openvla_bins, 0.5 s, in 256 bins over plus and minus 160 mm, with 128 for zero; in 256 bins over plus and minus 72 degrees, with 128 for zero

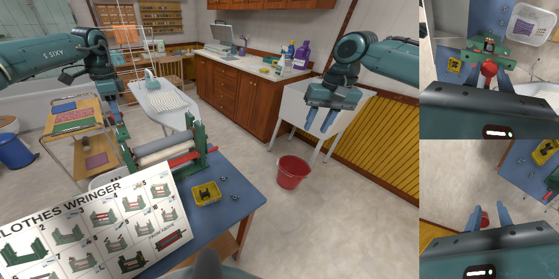R 316 -37 487, -1 79 62, -97 -17 20, 34. L -308 -83 541, -3 79 61, -53 -52 66, 36. Base. Camera 625, 0 -78 -62

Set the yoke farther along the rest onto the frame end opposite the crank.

128 128 128 128 128 128 78 130 129 131 128 128 128 0 128 128 128
